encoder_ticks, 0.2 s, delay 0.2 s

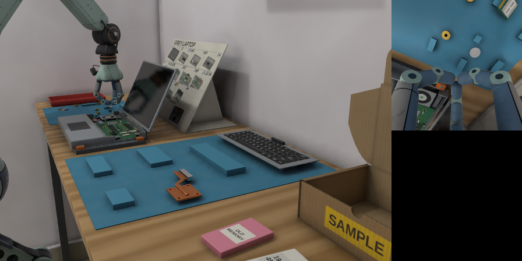R joints -25 22 103 -6 45 32, 418 206 42, 0 0 -100, 100 -5 0, 5, tips 0 -12 133, 8 5 133, -9 5 132. Torso joints 210. Base. Camera 99 -1183 345, 41 87 -28, 90 -43 -2
1758,2302,3225,1977,2564,2414,5,0,-12,133,8,5,133,-9,5,132,210,0,0,2048

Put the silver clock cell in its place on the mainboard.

1737,2347,3157,1974,2589,2414,30,0,-24,133,19,11,133,-20,12,133,210,0,0,2048
